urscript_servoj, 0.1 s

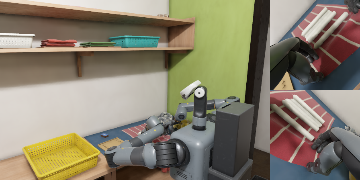R joints 116 116 -123 127 -107 49 -136, 461 -310 17, 0 -1 -100, 100 -7 0, 37, tips 17 20 124, 26 73 125, 6 74 125, -15 73 121. L joints 65 30 -66 120 38 -90 73, 480 -100 17, 0 0 -100, -93 36 0, 37, tips 17 -20 124, 26 -72 125, 6 -74 125, -15 -73 121. Torso joints 464. Base. Camera -389 834 663, 72 -67 -20, -69 -73 -2
servoj([2.0309, 2.0204, -2.1443, 2.2228, -1.8709, 0.8546, -2.3823]) # right
rq_move(157) # right
set_thumb([0.017, 0.020, 0.124]) # right
set_index([0.026, 0.073, 0.125]) # right
set_middle([0.006, 0.074, 0.125]) # right
set_ring([-0.015, 0.073, 0.121]) # right
servoj([1.1352, 0.5314, -1.1490, 2.0973, 0.6589, -1.5718, 1.2772]) # left
rq_move(158) # left
set_thumb([0.017, -0.020, 0.124]) # left
set_index([0.026, -0.072, 0.125]) # left
set_middle([0.006, -0.074, 0.125]) # left
set_ring([-0.015, -0.073, 0.121]) # left
set_torso([0.464])
set_base([0.000, 0.000, 0.0000])

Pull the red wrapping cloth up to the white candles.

servoj([2.0261, 2.0147, -2.1509, 2.2181, -1.8709, 0.8452, -2.3825]) # right
rq_move(207) # right
set_thumb([0.017, 0.025, 0.124]) # right
set_index([0.026, 0.068, 0.125]) # right
set_middle([0.006, 0.069, 0.125]) # right
set_ring([-0.015, 0.068, 0.121]) # right
servoj([1.1312, 0.5311, -1.1553, 2.0952, 0.6534, -1.5670, 1.2786]) # left
rq_move(188) # left
set_thumb([0.017, -0.026, 0.124]) # left
set_index([0.026, -0.068, 0.125]) # left
set_middle([0.006, -0.068, 0.124]) # left
set_ring([-0.014, -0.067, 0.121]) # left
